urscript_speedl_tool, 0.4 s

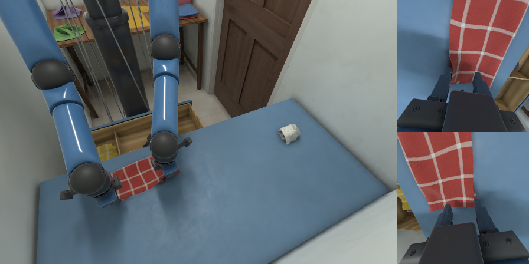R -274 661 234, -10 98 19, 47 21 -86, 46. L -102 660 332, -9 98 18, -47 -21 86, 46. Base. Camera 1444, 2 79 61, 100 -2 0

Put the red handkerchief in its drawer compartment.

speedl(in_tool([-0.001, -0.003, -0.057, -0.04, -0.01, 0.00]), a=5) # right
rq_move(129) # right
speedl(in_tool([0.002, -0.003, -0.057, 0.01, 0.00, 0.00]), a=5) # left
rq_move(131) # left
set_base([0.000, 0.000, 0.000])
